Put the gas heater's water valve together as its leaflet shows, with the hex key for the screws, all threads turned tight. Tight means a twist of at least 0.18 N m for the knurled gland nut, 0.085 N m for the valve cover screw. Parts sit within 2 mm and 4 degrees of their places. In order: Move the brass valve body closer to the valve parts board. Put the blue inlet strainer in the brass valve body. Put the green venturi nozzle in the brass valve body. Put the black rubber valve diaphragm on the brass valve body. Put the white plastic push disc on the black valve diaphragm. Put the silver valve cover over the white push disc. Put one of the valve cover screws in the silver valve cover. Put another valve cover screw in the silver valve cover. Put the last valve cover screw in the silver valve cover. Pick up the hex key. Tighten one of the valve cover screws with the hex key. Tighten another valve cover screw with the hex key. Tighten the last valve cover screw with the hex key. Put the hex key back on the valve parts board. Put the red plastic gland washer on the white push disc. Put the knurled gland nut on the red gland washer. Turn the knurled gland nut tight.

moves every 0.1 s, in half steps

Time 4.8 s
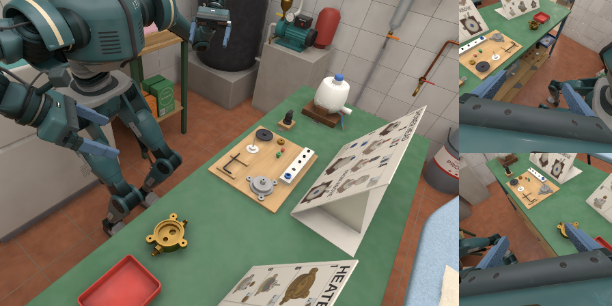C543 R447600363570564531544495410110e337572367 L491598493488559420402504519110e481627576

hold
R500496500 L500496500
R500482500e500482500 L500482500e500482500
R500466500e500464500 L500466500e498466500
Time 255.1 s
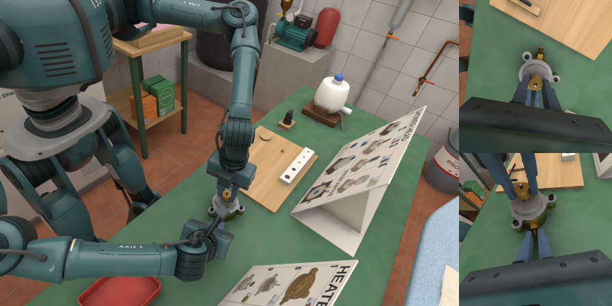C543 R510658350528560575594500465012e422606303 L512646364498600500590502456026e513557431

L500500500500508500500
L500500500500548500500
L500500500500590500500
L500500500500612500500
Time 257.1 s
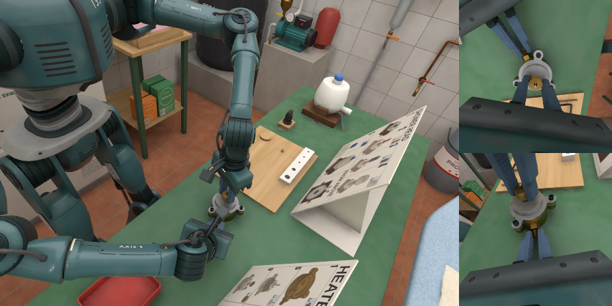C543 R510658350528560575594500465012e422606303 L512647364498600500456499590026e513562433

L500500500500616500500
L500500500500618500500
L500500500500618500500e500498498
L500500500500616500500
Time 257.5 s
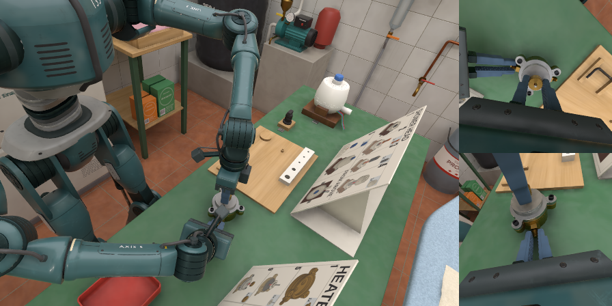C543 R510658350528560575594500465012e422606303 L512647364498600500539501592026e513562433

L500500500500616500500
L500500500500616500500
L500500500500608500500
L500500500500570500500
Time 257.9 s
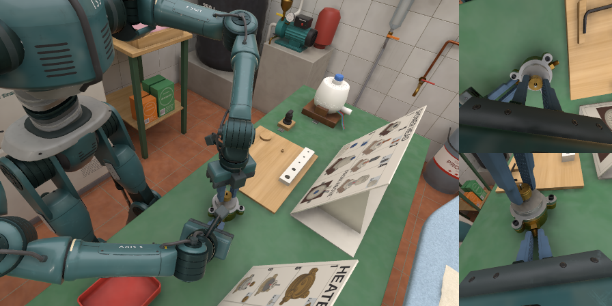C543 R510658350528560575594500465012e422606303 L512647364498600500593502538026e513563434

hold
hold
L500500500500500500500
L500500500500500500510
L500500500500500500508
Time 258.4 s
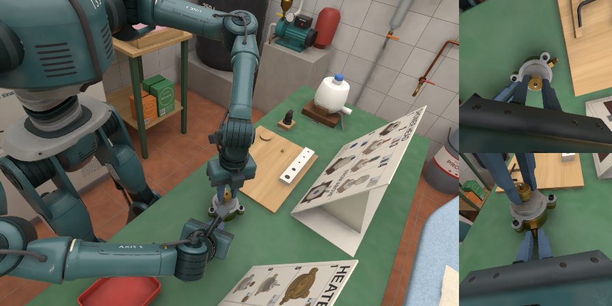C543 R510658350528560575594500465012e422606303 L512647364498600500594502533028e513563434

hold
hold
L500500500500492500500
L500500500500452500500
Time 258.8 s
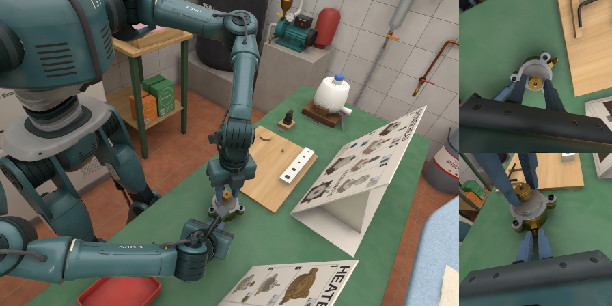C543 R510658350528560575594500465012e422606303 L512647364498600500594502535034e513563434

L500500500500408500500e500494498
L500500500500384500500
L500500500500380500500
L500500500500380500500
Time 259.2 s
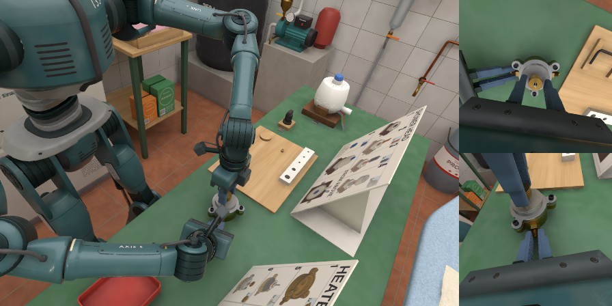C543 R510658350528560575594500465012e422606303 L512647364498600500544501590034e513562433

L500500500500380500500
L498500500500380500500e500494500
L498500500498380500500
L500500498498380500500
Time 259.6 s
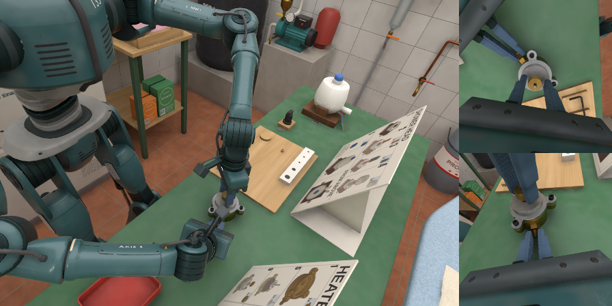C543 R510658350528560575594500465012e422606303 L511647364498600500460499592034e513562433

L502500500500380500500
L500500500500380500500e500494498
L500500500500380500500
L500500500500380500500
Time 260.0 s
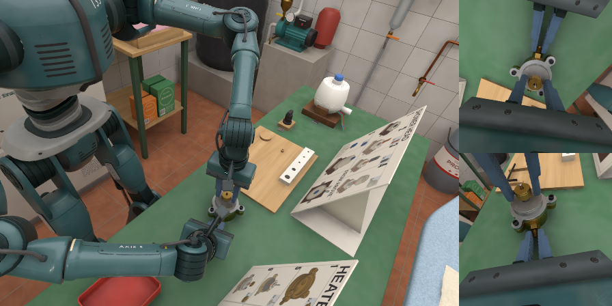C543 R510658350528560575594500465012e422606303 L512647364498600499404498528034e513561433

L500500500500380500500
L500500500500380500500e500490494
L502500500500380500500
L500500498500380500500
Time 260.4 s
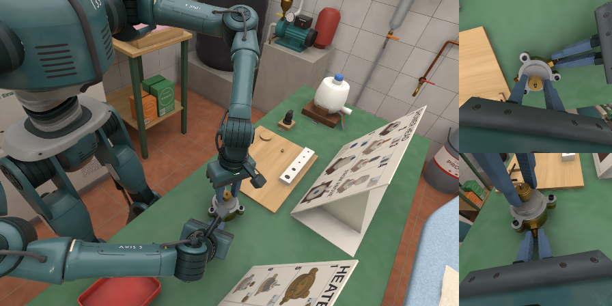C543 R510658350528560575594500465012e422606302 L512647364499600499417498445034e513560433

L500498500500388500500
L500498500500430500500
L500500500500474500480
hold
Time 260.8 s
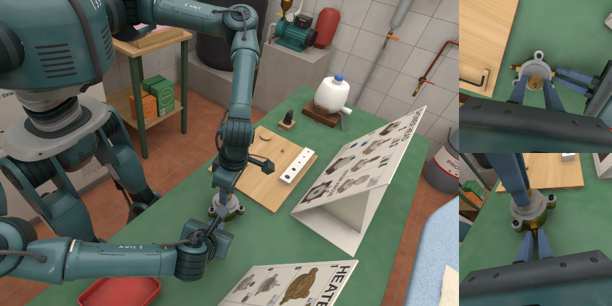C543 R510658350528560575594500465012e422606303 L512647364499600500457499410028e513559432

L500500500500500500500
hold
L500500500500508500500
L500500500500544500500
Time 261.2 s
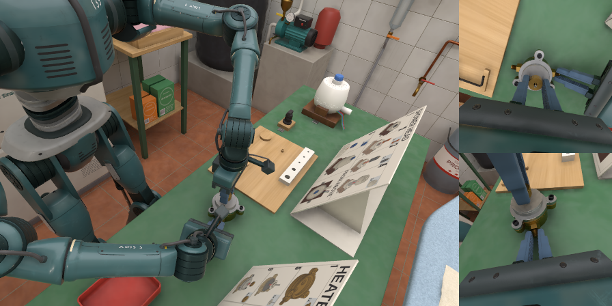C543 R510658350528560575594500465012e422606302 L512647364499600500455499411026e513559432

L500500500500582500500
L500502500500602500500
L500502500500606500500
L500502500500608500500e500502502
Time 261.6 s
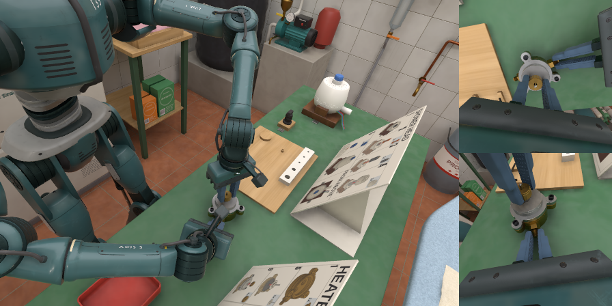C543 R510658350528560575594500465012e422606303 L512647364499600499409499458026e513561433

L500502500500608500500
L500502500500608500500
L500502500500608500500
L500502500500608500500
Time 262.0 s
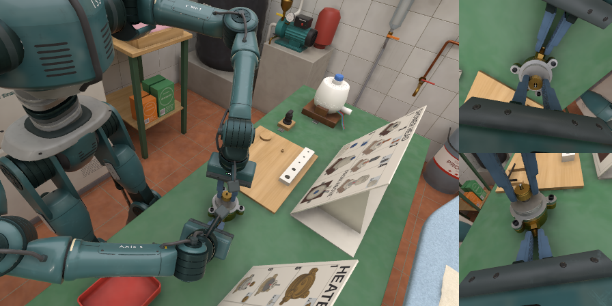C543 R510658350528560575594500465012e422606303 L512647364498600499406499535026e513561433

L500502500500608500500
L500502500500608500500e500498498
L500502500500608500500
L500502500500608500500
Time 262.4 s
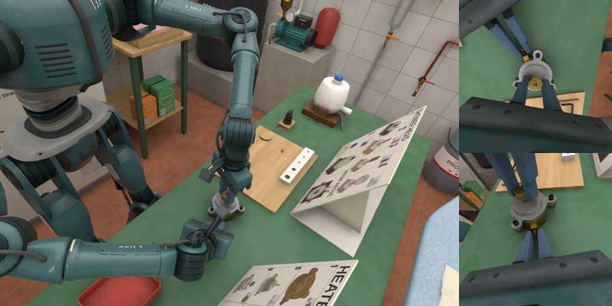C543 R510658350528560575594500465012e422606303 L512647364498600499458499591026e513562433

L500502500500606500500
L500502500500600500500
L500502500500590500500
L500500500500570500500
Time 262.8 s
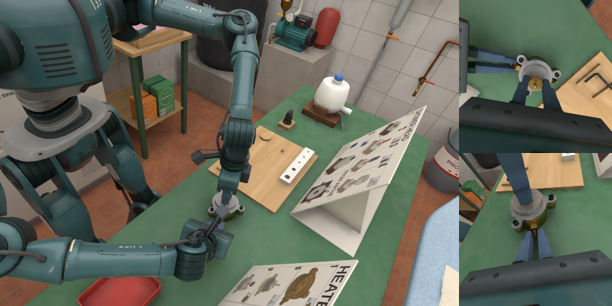C543 R510658350528560574594500465012e422606302 L512647364497600500528501596026e513563434

L500500500500552500500
L500500500500534500500
L500500500500522500500
hold
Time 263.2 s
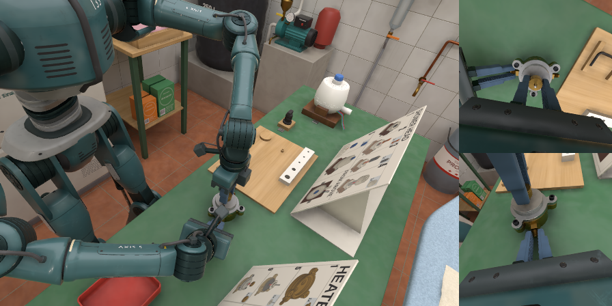C543 R510658350528560574593500464012e422606302 L512647364498600500552501585025e513563434

hold
hold
L498500500500504500516
hold
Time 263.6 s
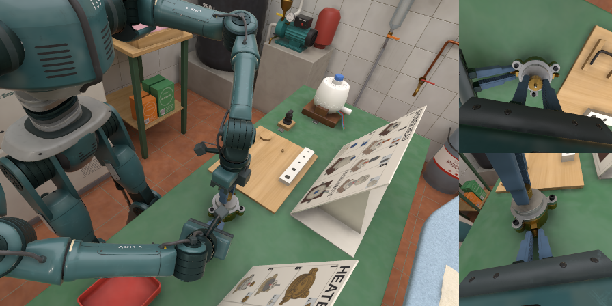C543 R510658350528560574594500465012e422606302 L512647364498600500554501584031e513563434

hold
hold
hold
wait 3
R500500500500500500513 L500472500
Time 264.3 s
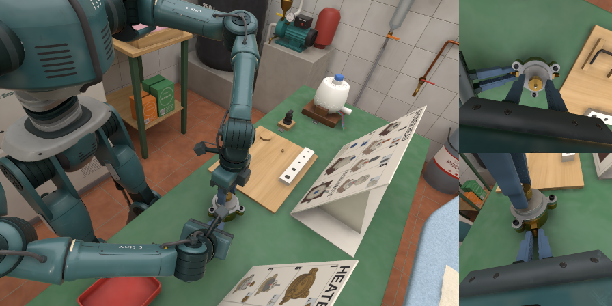C543 R510658350528560575594500465012e422606302 L512647364498600500554501584041e513563434

L500444500498492502500
L500438500492458508500
R498498498 L498452504487424517500
R493486482 L493460510485406525500
